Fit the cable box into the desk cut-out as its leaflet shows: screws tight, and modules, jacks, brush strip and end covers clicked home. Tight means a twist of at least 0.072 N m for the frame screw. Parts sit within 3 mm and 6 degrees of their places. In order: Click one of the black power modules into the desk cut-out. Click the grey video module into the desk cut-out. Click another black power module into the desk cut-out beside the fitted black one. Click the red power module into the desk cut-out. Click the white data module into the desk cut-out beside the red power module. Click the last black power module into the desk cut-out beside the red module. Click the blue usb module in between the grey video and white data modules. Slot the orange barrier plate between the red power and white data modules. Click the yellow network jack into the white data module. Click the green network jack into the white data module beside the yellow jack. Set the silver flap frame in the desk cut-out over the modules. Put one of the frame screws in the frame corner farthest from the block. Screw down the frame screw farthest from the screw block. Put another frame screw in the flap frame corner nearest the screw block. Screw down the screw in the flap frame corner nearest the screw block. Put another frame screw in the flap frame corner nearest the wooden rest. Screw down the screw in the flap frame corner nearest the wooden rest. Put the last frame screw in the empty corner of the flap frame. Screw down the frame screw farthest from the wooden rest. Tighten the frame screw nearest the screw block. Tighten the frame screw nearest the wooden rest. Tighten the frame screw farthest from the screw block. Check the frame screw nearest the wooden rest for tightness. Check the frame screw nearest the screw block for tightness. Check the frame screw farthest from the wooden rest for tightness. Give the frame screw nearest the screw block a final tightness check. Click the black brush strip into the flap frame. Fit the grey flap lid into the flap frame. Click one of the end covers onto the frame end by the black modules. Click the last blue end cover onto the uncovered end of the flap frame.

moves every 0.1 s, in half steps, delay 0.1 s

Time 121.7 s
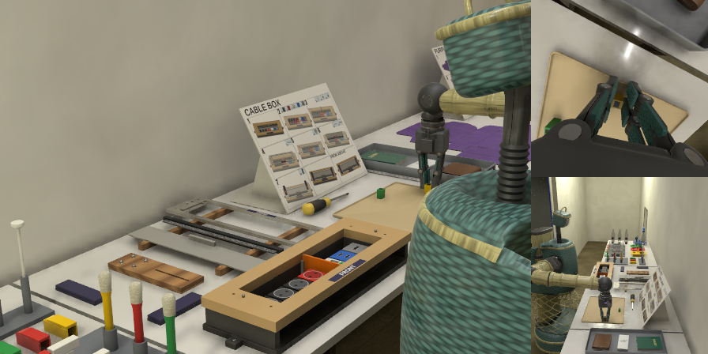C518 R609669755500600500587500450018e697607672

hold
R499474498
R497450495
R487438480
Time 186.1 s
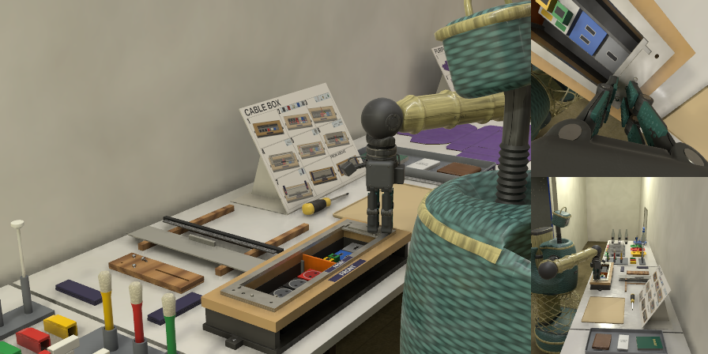C518 R557655639500600500511500599016e669602683

R497500499500512500500
R500500504500564500500
R502500506502596499500
R503500508503604501500
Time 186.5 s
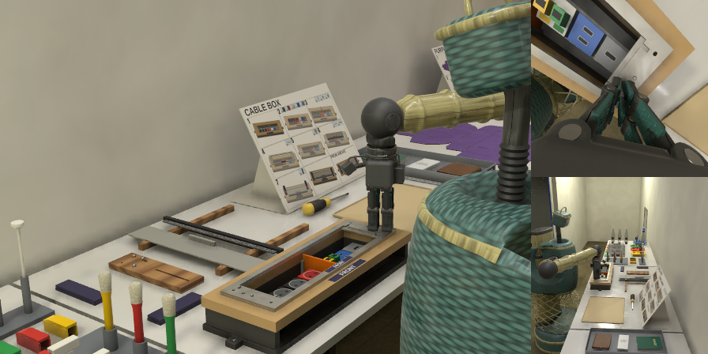C518 R557655640501600500547500588007e670599682

R504500507503606501500e512484490
R506500506502606499500e514486491
R507500503502606499500e512482490
R507500500502606499500
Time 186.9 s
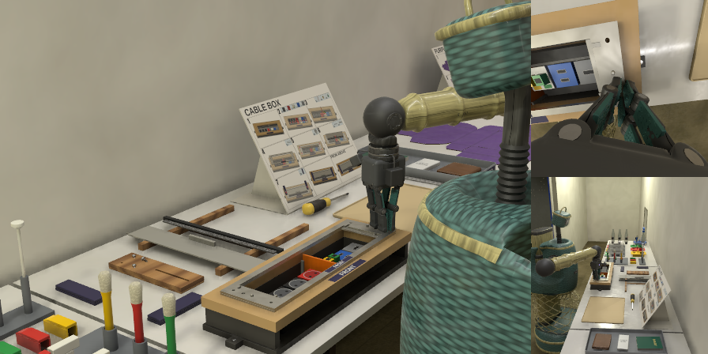C518 R559655641500600500596500527007e673596679

R509500499502606499500
R508500497502604499500
R507500496502602499500e509480487
R506500494502600499500e505482490
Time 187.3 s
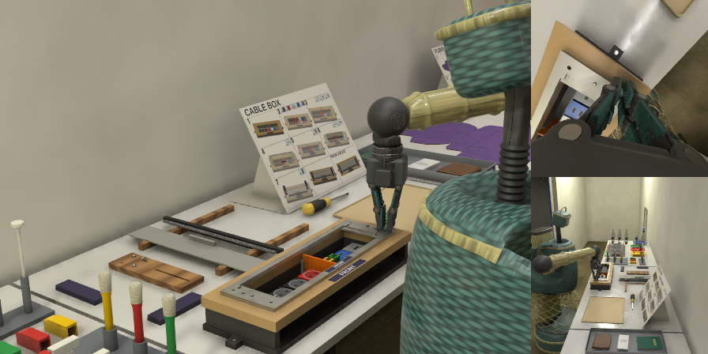C518 R561655641500600500587500450007e676591676

R505500492502600499500
R505500492502600499500
R502500492500600500500
R501500490500600500500
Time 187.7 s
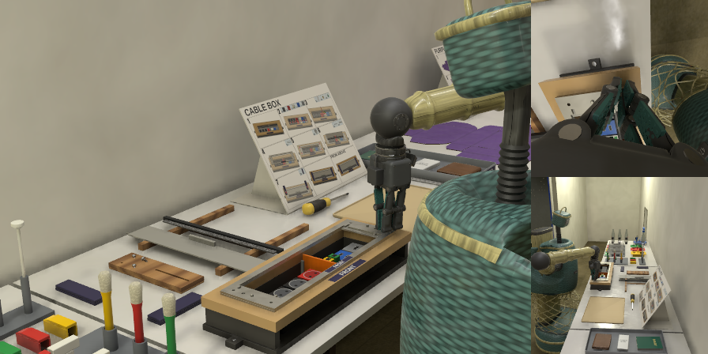C518 R562655640500600500528500404007e677585673

R498500489502600499500e497472488
R498500489502600499500
R496500490500602500500
R494500490500604500500
